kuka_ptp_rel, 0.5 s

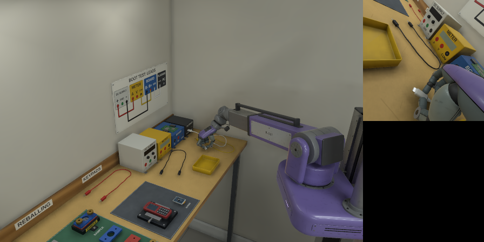R joints 63 78 163 38 -75 -87, 439 -512 10, -1 3 -100, 96 27 0, 0, tips 18 36 104, 19 59 104, 7 32 75, -8 28 68, -16 30 59. Torso joints 689. Base. Camera 442 953 845, 8 -91 -41, -100 -9 0

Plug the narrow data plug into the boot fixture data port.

PTP_REL {A1 -1.06, A2 1.20, A3 -17.7, A4 -2.93, A5 12.54, A6 29.57}
SET_middle({middle_x 0.0, middle_y 0.1, middle_z -2.6})
SET_ring({ring_x 0.1, ring_y -0.3, ring_z -0.9})
SET_little({little_x -0.4, little_y 0.9, little_z -1.2})
